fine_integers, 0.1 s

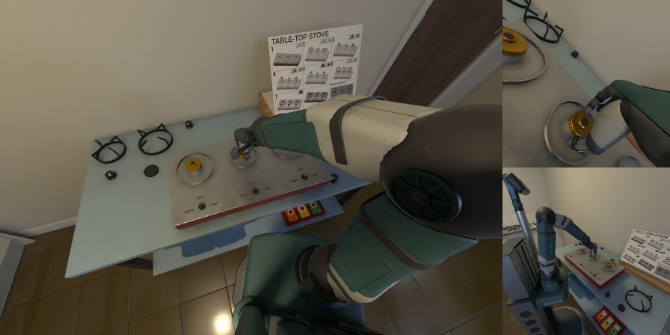R 424 274 116, 1 1 -100, 82 57 1, 30, tips 15 16 124, 15 78 125, 6 45 63. Base. Camera 9 183 658, 54 8 -84, 14 -99 0
42378,27414,11581,14534,27818,195,3032,1535,1615,12431,1523,7815,12523,639,4479,6286,0,0,0

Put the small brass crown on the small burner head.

42385,27426,11611,14527,27829,208,3545,1539,1140,12428,1523,8115,12523,639,4415,6927,8,2,3
